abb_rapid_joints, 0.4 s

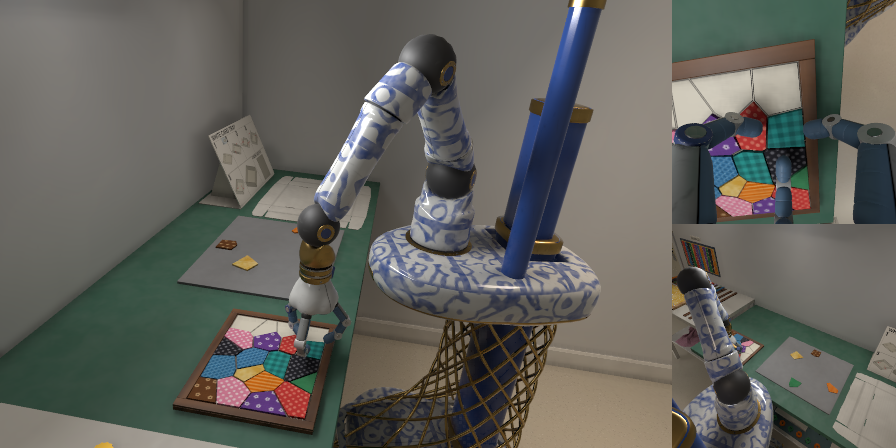R joints -52 39 -18 117 25 28 -111, 379 249 28, -1 0 -100, -60 80 1, 47, tips 0 -34 134, 27 16 133, -25 14 132. Torso joints 548. Base. Camera 458 964 594, -13 -91 -40, -99 11 9
MoveAbsJ [-52.3,38.5,-17.6,117.0,24.7,28.3,-110.8], vmax, fine, tool0;
g_MoveTo 46.8;
Set_thumb [0.0,-33.9,134.4];
Set_index [27.4,15.6,133.0];
Set_middle [-25.1,13.9,132.0];
Set_torso [547.9];
Set_base [0.0,0.0,0.0];

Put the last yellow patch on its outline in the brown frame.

MoveAbsJ [-48.4,34.9,-24.9,120.4,29.4,30.8,-102.4], vmax, fine, tool0;
g_MoveTo 48.9;
Set_thumb [0.0,-32.9,134.3];
Set_index [28.7,16.3,134.0];
Set_middle [-28.3,15.7,133.9];
Set_base [0.2,0.1,0.0];
